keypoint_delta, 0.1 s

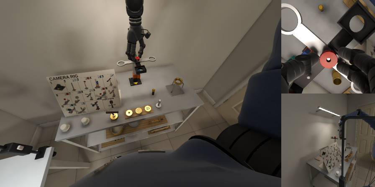R -24 327 558, 1 100 0, -60 1 -80, 34, tips 0 -29 177, 15 27 178, -15 27 178. Base. Camera 660, 0 78 62, 100 0 0

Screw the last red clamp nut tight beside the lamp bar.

R500500500496500495504500506t500505500i500495500m500496500 B500500500
